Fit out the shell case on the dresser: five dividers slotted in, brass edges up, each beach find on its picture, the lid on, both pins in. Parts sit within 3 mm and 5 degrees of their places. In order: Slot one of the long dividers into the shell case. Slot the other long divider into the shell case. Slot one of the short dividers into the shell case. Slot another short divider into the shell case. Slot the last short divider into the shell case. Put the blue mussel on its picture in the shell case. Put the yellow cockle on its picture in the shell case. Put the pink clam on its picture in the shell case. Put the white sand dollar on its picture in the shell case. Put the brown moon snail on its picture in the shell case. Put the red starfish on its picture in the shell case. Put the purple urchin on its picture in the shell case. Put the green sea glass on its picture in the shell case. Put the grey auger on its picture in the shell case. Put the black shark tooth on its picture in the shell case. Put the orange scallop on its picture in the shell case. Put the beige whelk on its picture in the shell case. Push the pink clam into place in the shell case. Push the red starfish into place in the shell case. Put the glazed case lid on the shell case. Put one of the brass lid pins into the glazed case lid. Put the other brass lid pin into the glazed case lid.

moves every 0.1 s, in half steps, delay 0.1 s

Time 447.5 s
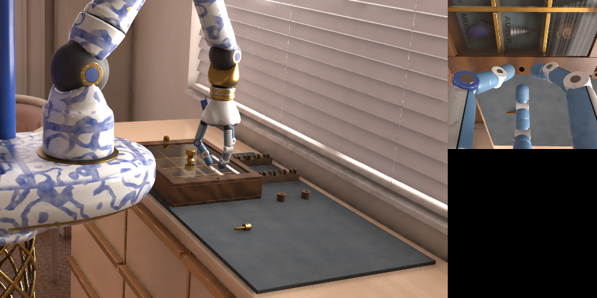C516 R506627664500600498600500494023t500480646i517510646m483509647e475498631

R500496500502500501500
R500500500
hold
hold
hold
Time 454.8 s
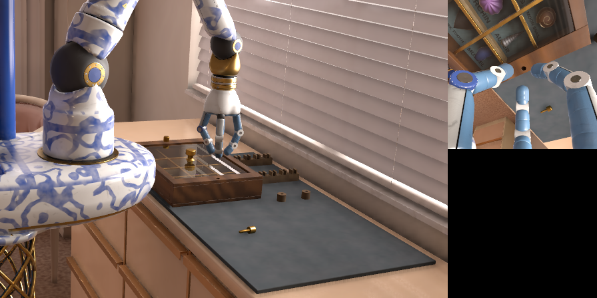C516 R506621667499600499585500447026t500479646i518511647m482511646e470496632

hold
hold
R499476497t500497501i503502500m497502501
R497452492t500491501i508505500m492504501
R486434465t500486500i512507500m488507500
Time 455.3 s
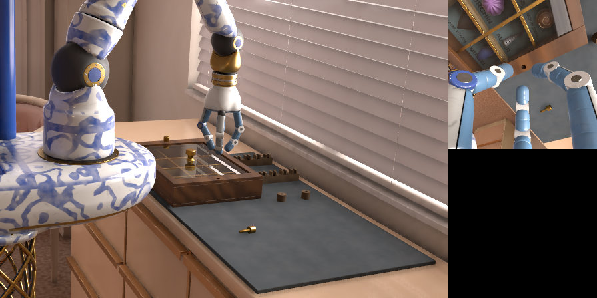C516 R506618667499600500585501447029t500478646i519511647m481511647e469495630

R474426437t500486500i512507500m488507500
R469424426
R469428426
R475444440
R484462459
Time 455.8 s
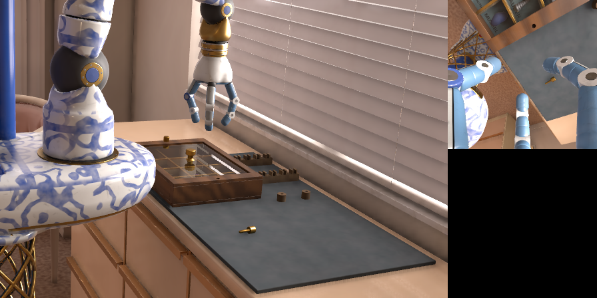C516 R499599650500600501585501447059t500462647i532519647m468519647e452485613

R491480481
hold
hold
hold
R506506492500514500500t500506500i495497500m505497500
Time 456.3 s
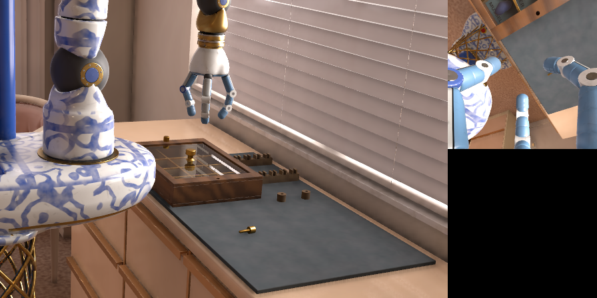C516 R498595647499600500585501447059t500462647i532519647m468519647e446484608

R515514483500530500500t500512500i490494500m510494500
R527526471500550500500t500512500i489494500m511494500
R533536462500568500500t500502499i497498499m503498499
R538542456498578499500t500506498i492495497m508495497
R542544453498582499500t500504500i497498500m503498500
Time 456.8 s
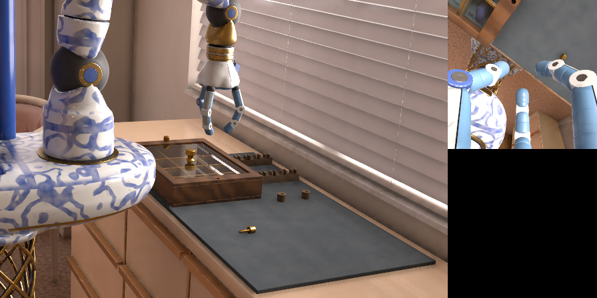C516 R504602640499600500554501416039t500472646i523514646m476514647e451485610

R542544453498586499500t500505500i495497499m506497499
R540544452498586499500t500506498i492496497m508496497
R540544452499584497500t500499500i500500501m500500501
R542544453499584497500t500503499i497498499m503498499
R543544451499584497500t500498501i504502502m496502502
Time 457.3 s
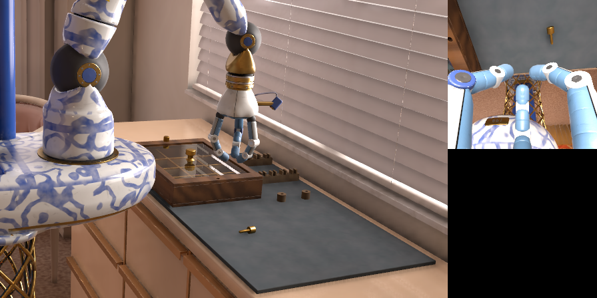C516 R515614627499600500477500403024t500478645i517510645m483510645e464489614

R542546453499584497500t500499501
R537548458499578497500
R532548464498564499500
R519546478498538499500
R506540492
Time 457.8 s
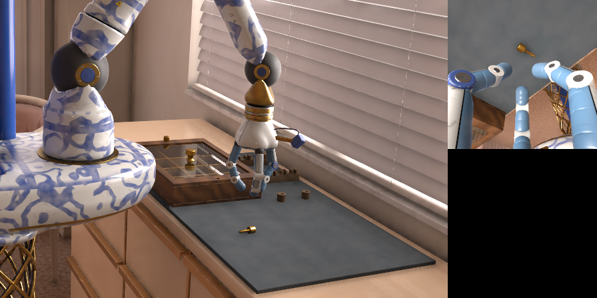C516 R525627616498600500420499440029t500477646i519511646m481511646e479497619

R498524499
hold
hold
hold
R502518501
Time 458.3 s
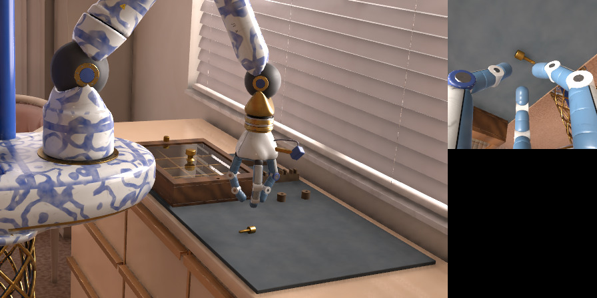C516 R525632616499600500418499442029t500477646i520511646m481511646e484500620

R501538503
R501548503502500501500
R501548503
R502542501
R500536500501498498500
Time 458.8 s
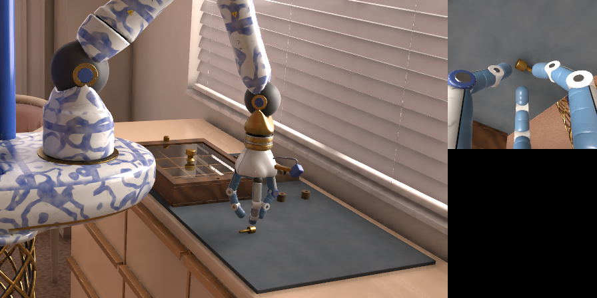C516 R526643616498600500418499442029t500477646i520511646m481511646e491506620

R498530499
R498526499
R499516502
hold
hold
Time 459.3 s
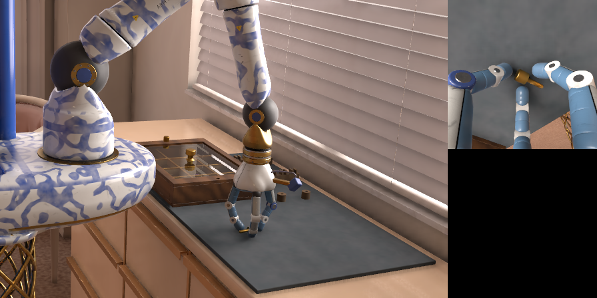C516 R526649616499600501419500442029t500477646i520511646m481511646e496511619

Rt500502501i499499501m501499501
Rt500504501i497498501m503498501
hold
Rt500506500i495497500m505497500
Rt500506500i495497500m505497500
Rt500506500i495497500m505497500
Rt500506500i495497500m505497500
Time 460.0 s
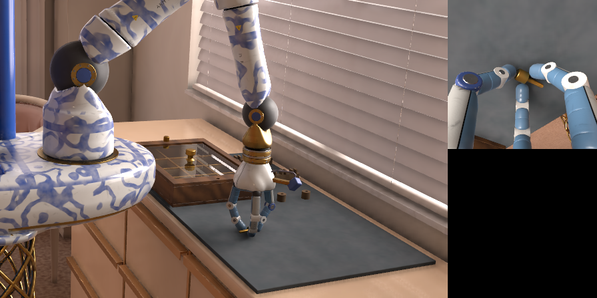C516 R526649617499600501419500442019t500483647i516509647m485509647e496511619

Rt500501499i499499499m503498499
Rt500505497i493496496m506497496
Rt500509495i488493493m511494493
Rt500513494i484491491m514492492
hold
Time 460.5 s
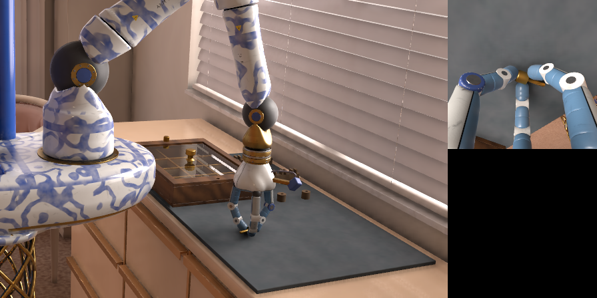C516 R526649617500600501419500442014t500486647i514508647m488507646e496511619

Rt500511495i485492492
hold
hold
R498490499
R498476499
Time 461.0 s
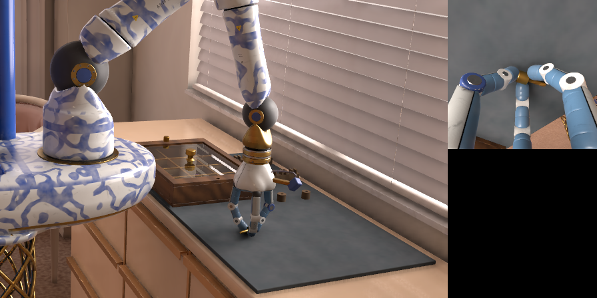C516 R526649616500600501419500442012t500487646i514508646m488507646e496511619

R500456500e471470495
R500440500e460460497
R501426498
R502420501
R498418510500492500500
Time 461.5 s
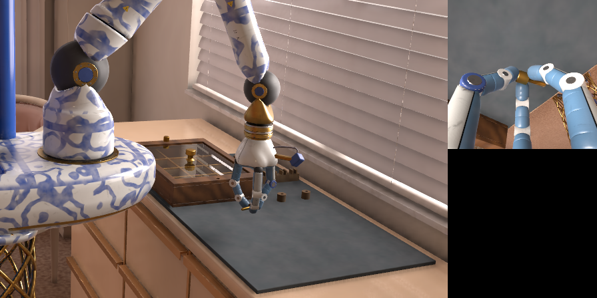C516 R526633616500600501419500442012t500487646i514508646m488507646e487502619

R492422523500478500500
R482440547499454502500
R474460570499432502500i485490492m513494493
R471472581499420502500
R467476584500414500500
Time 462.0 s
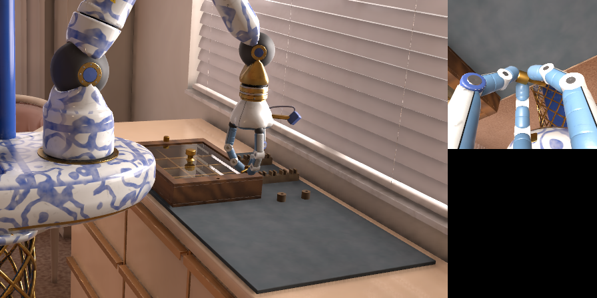C516 R521617628500600500449500414012t500487646i514508647m488507646e471492619

R466476586502414501500
R466476586502416501500
R470480579502422501500
R474482570502432501500
R482486553502450501500
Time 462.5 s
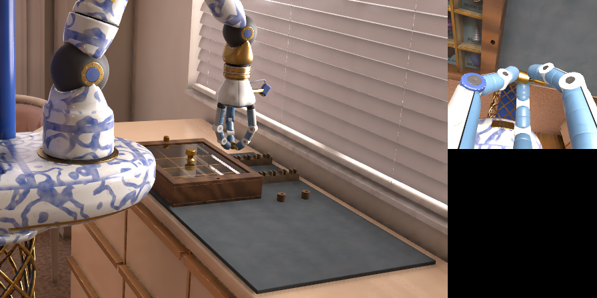C516 R512611650500600500524500403012t500487646i514508647m489507646e464490621

R487490533502468501500i485492492m511493494
R495496515509484504500
R498500504516496508500
R500504500522500510500t501510495i484491491
R501504498524500511500
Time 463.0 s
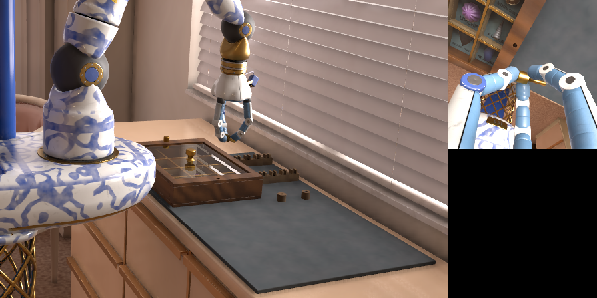C516 R510609657496600508544509411012t500487646i514508647m489507646e464490620

R501504498523500513500
R499504497525500514500
R500504500525500512500
R500504500525502512500
R498504499525502512500
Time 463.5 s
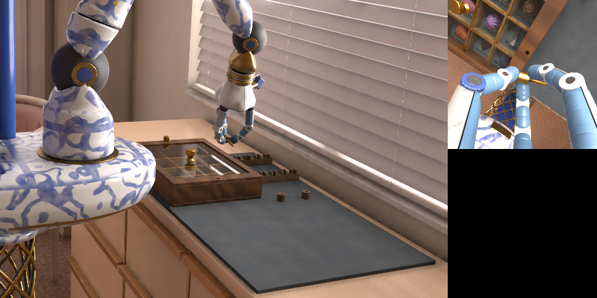C516 R509610658485594530542534416012t500487646i514508647m489507646e470491614

R499504497525500512500
R501504498525500514500
R502504501525500514500
R500506500525500512500
R498506499525500512500e540522466
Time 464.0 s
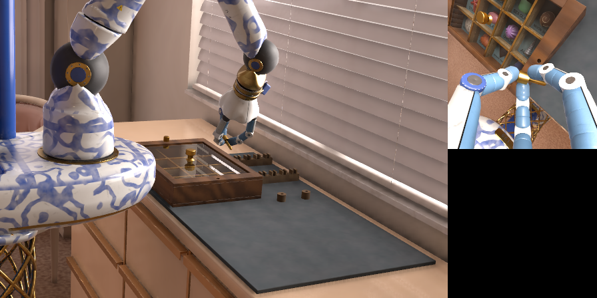C516 R509611658474582551536557426012t500487646i514508647m489507646e479494608

R497504501525500512500
R500504500525500512500
R500504500525500512500
R499506502525500512500
R497506501525500514500
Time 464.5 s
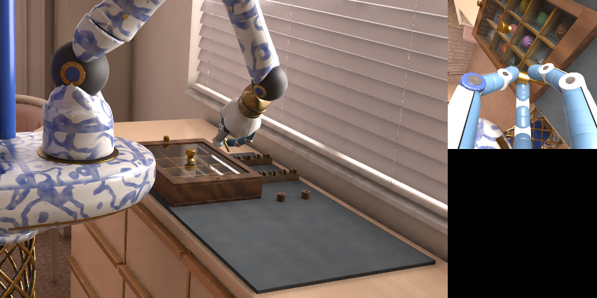C516 R509612659466565568529576442012t500487646i514508647m489507646e490501599

R497506501525500514500
R500506500524500511500
R499506502524502511500
R496506503525500512500
R497506501525500512500
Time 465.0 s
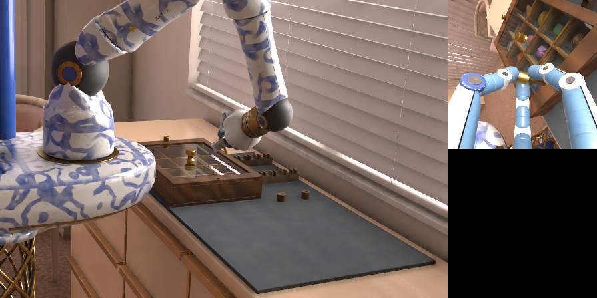C516 R508613660460543581519590461012t500487646i514508647m489507646e500512592

R499506502525500514500
R499504502525500514500
R499506502525500512500
R496506503524500511500
R496508503524500511500
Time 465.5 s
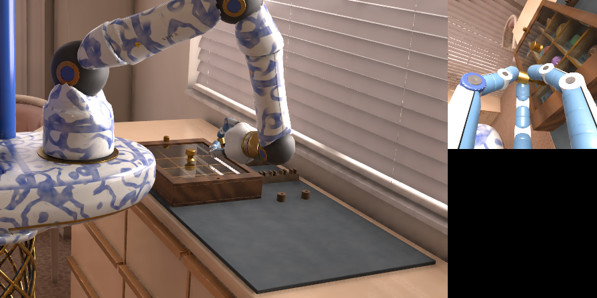C516 R508614660456518588508598484012t500487646i514508647m489507646e509526585

R498510504524502511500
R499520502520502509500t501510495i484491490m511493494
R497532501513500506500t501510495
R497540501507500503500t501510495
R499540502t501510495m511493494
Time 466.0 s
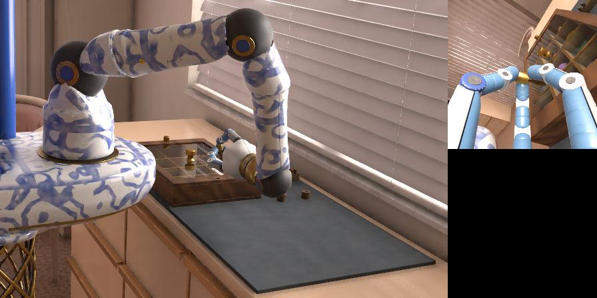C516 R508619661456500590500600500012t500487646i514508646m488507646e515543581

R500536500t501510495
R498532499t501510495
R498520499t501510495
Rt501510495
Rt501510495
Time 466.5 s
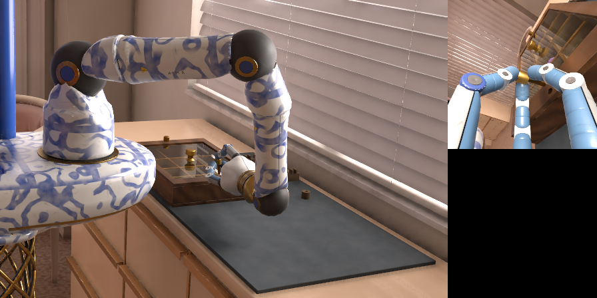C516 R508627661456499590500600501012t500487646i514508646m488507646e517552581

Rt501510495
R502500501499500502500t501510495
R500502500496500509500t501510495
R499506497493500514500t501510495
R499508497492500516500t501510495
R501508498493500514500t501510495
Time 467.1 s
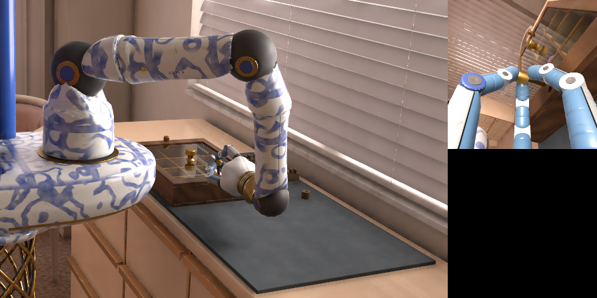C516 R508627661456499590494600498012t500487646i514508646m488507646e517552582

R501504498496500509500t501510495
Rt501510495
Rt501510495m510494495
Rt501510495
Rt501510495
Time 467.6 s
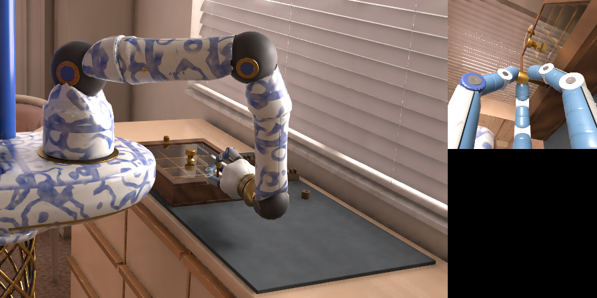C516 R508628661456499590486599495012t500487646i514508646m488507646e518553583

Rt501510495m511494494
Rt501510495
R501500498t501510495
R503500499t501510495
R503500499t501510495
Rt501510495
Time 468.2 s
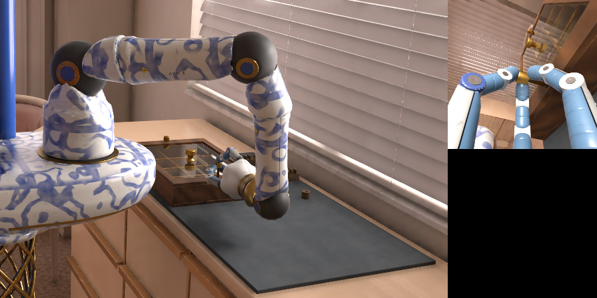C516 R508628660456499590487599495012t500487646i513508646m488507646e518553583

R500502500t501510495
R500504500t501510495
R500506500t501510495
Rt501510495
R500502500t501510495
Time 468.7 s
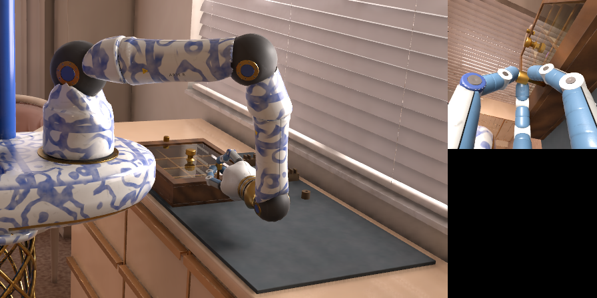C516 R508629660456498590486599495012t500487646i513508646m488507646e518554583

Rt501510495
Rt501510495
Rt501510495
Rt501510495
Rt501510495
Rt501510495
R500502500499500497500t501510495
R498506499t501510495
R498506499499500497500t501510495
R500504500500500496500t501510495
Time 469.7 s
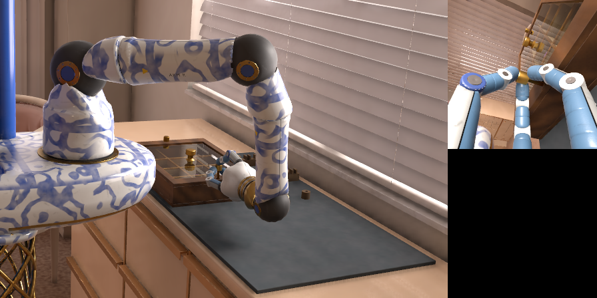C516 R508630660456499590488599495012t500487646i513508646m488507646e518554583

R500504500t501510495
Rt501510495
Rt501510495
R499500502t501508496i488493493m508496496
Rt500503499i496498498m503499499
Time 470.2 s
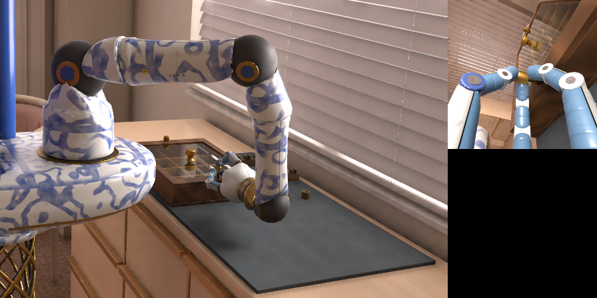C516 R508631660456500590490599495012t500486646i514507646m488507646e518554583

Rt500499500i501500500m499500500
Rt500499500i501501500m499501500
Rt500499500i501501500m499501500
hold
Rt500499500i502502500m499501500
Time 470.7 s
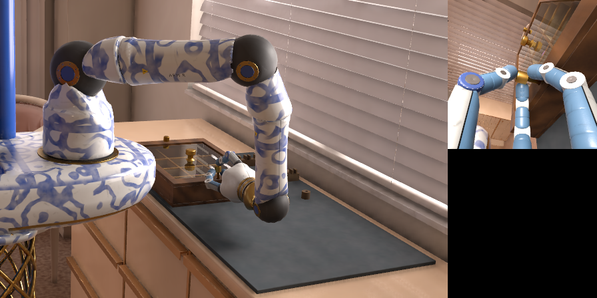C516 R508631660456500590490599495016t500484647i515507646m486508647e518554583

R499498502t500498499i503502500m498501499
Ri503503500m499501499
R500498500t500498500i505504501m498501500
R500498500t500497500i506504501m498501500
Rt500496500i506505501m497502500
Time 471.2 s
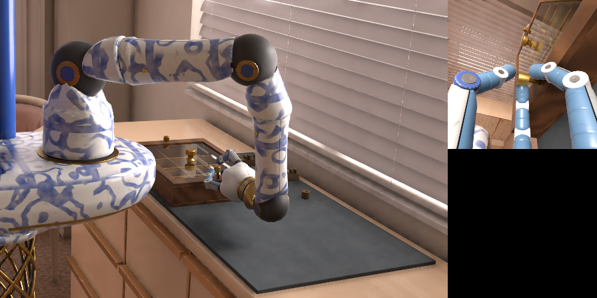C516 R508631660456500590490599495021t500482646i517509646m484509646e518554583

R499498502t500497500i506505501
Rm498501500
hold
Ri504504501
hold
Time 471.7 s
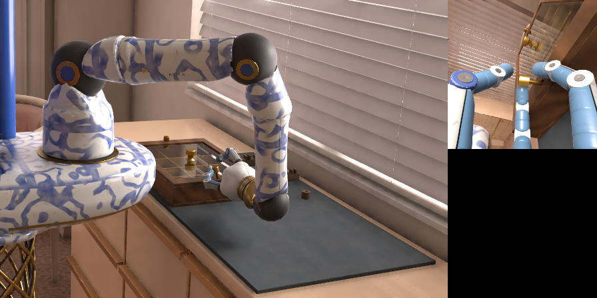C516 R508630660456500590490599495028t500479647i520511646m481511646e518554583

hold
hold
R507500490i503505502
R512498479
R513496473i500502501
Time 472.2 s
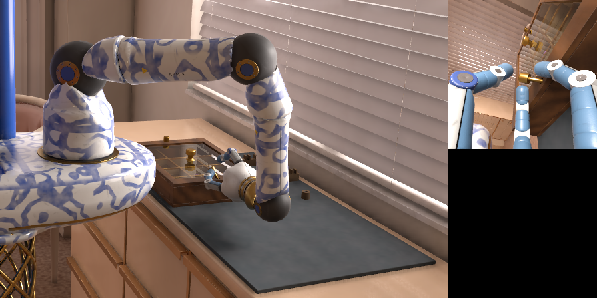C516 R509630659456500590490599494031t500479647i523514647m481511646e518554582

R513496473i496497499
R513494473i496496499
R512490475t500496500i500498499m497502500
R509474480t500491500i506502499m492505500
R507454486498500499500t500491500i507503500
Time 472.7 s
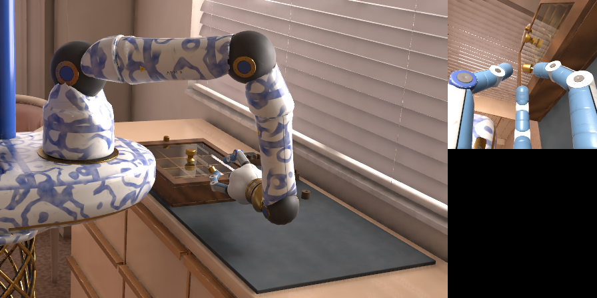C516 R512628652456500590490599494031t500477647i521512647m480511646e517552579

R503436493497500496500
R500432500493500490500
R498452504490498484500
R498478504486498478500
R499494506483496474500
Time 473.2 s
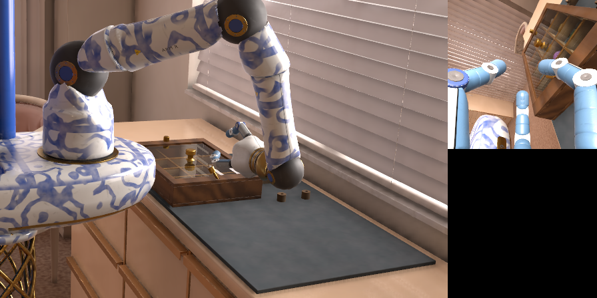C516 R512614651457511589499599487046t500469647i527515647m473516646e511535579

R497496505483496474500
R497496505483496474500
R497496505483496474500
R497496505481494475500
R497496505481494475500
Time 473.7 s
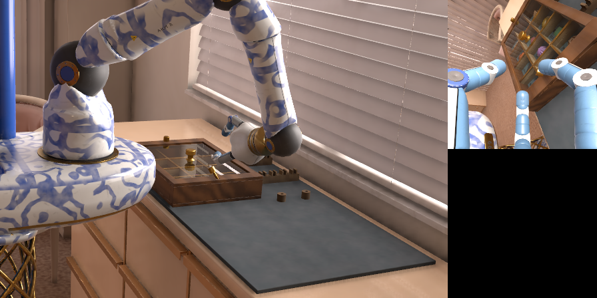C516 R512614652459535584523593472046t500469647i527515647m473516646e505521585

R497496507482494476500
R497496507482492476500
R497498505481492475500
R497498507480492477500
R497496507482490478500
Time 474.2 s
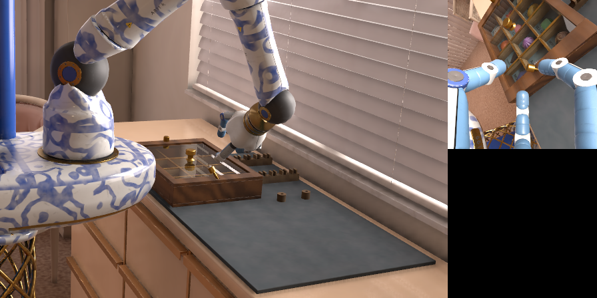C516 R511614654465558573546579459046t500469647i527515647m473516646e497508592

R497496507482490478500
R497496507480490477500
R497496507479488479500
R497496507481488480500
R497498507481488480500
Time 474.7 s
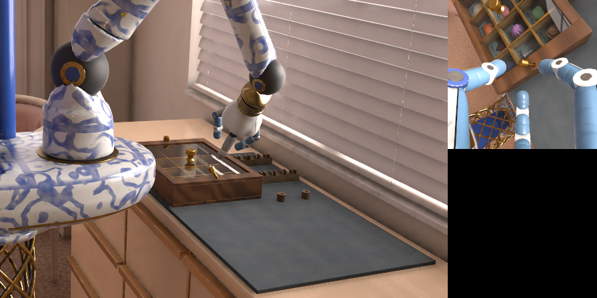C516 R510614655472577558565560452046t500469647i527515647m473516646e487499600

R495498506478488481500
R496498509478488481500
R496498509478486481500
R497498507478486481500
R497498507479486484500
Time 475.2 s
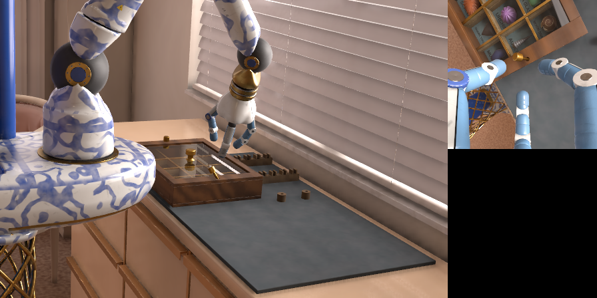C516 R509614657482591538580537452046t500469647i527515647m473516646e478494608

R496496509479486484500
R496498509477486483500
R496498509476486485500
R496498509475484486500
R496500509477484487500
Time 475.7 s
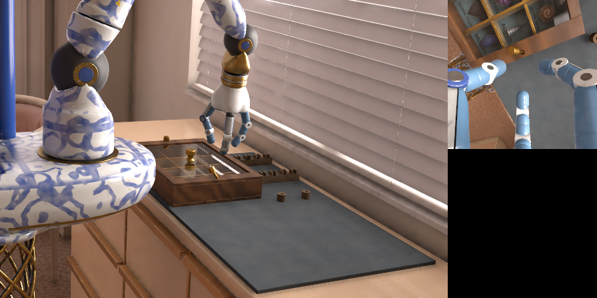C516 R508614658492598517590514458046t500469647i527515647m473516646e470491617

R494506513479486488500
R491514515481490489500
R488522516488494492500
R488526516496498498500
R493518510
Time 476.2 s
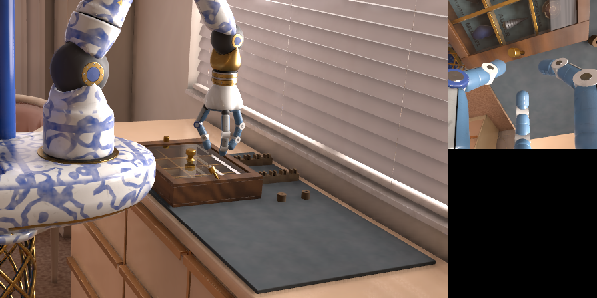C516 R506618661500600501594500466046t500469647i527515647m473516646e467493626

hold
hold
R500500500
R499504502t500503500i497499500m502499500
R492516503500496500500t500505500i495498500m504498500
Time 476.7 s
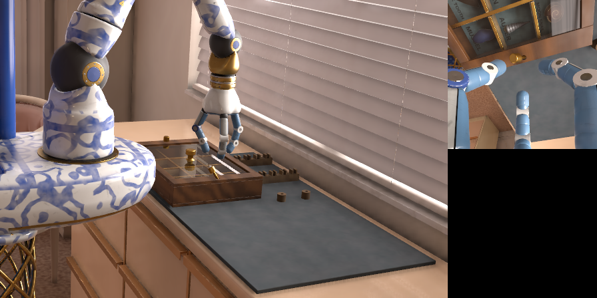C516 R506620662500600501594501466046t500469647i527515647m473516646e468494628

R487528505497494501500t500505500
R487534505497496501500t500505500i495497500m504498500
R489534504500496500500t500504500m504497500
R493530501t500502499i497498499m502498499
R498528499t500506498i492495497m507495497
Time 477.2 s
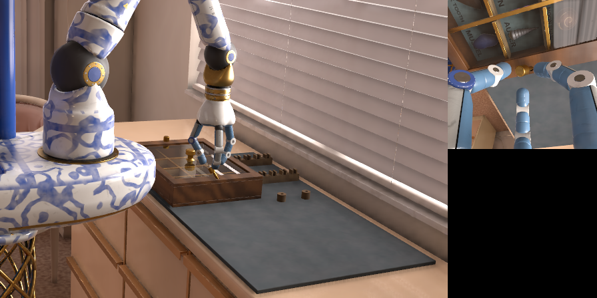C516 R503628663499600500595501470032t500476647i521512647m479513646e471497632

R500526500t500501500i498499500m501500500
R500522500t500504499i495497498m505497499
R500512500t500498501i504502501m498501502
Rt500498501i503502501
R503500499
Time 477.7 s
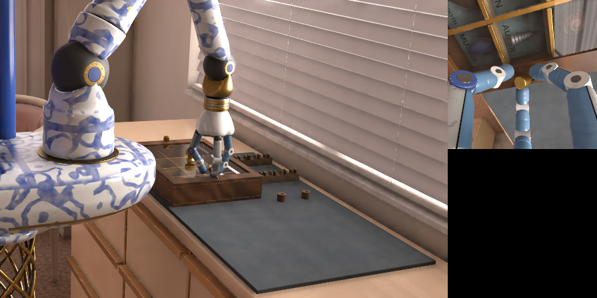C516 R503633663499600500595501470025t500479646i517510645m482510646e475500635

R505500498i502501501
R508500497
R508500497
R506498496
R505498498
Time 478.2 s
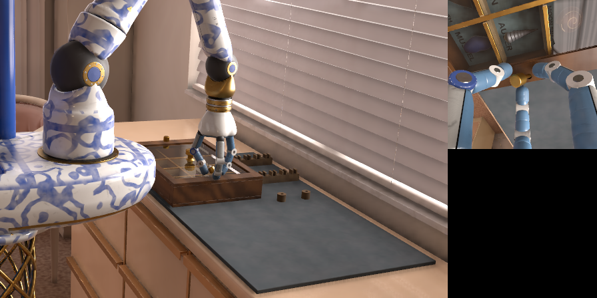C516 R504633663499600500595501470029t500477647i520511647m480511647e475500635

R505496498
R505494498t500501500m501500500
R505492498t500504498i495497498m505497498
R503494499t500508497i491495496m509495496
R502494501t500502500i499499500m501499500
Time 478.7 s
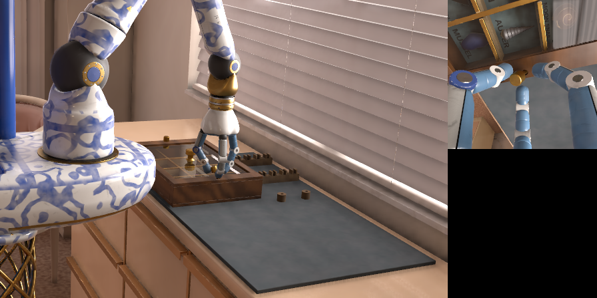C516 R506632662499600500595501470025t500479646i518510646m483510646e475500634

R503494499i500500501m500500501
R501494498t500502499i497498499m503498499
R501496498t500502501i499499501m501500501
R503496499t500502499i498499499m502499499
R504498500t500498502i502501502m498501502
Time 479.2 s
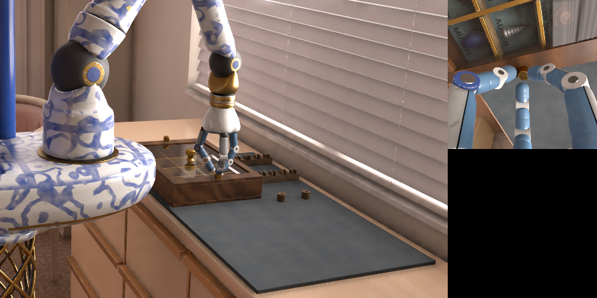C516 R506631662499600500595501470016t500483646i514508645m486508645e475499633

Rt500501500i499500500m501499500
Rt500505499i494497498m506497498
Rt500501500i499500500m501500500
Ri501501501m498501501
hold
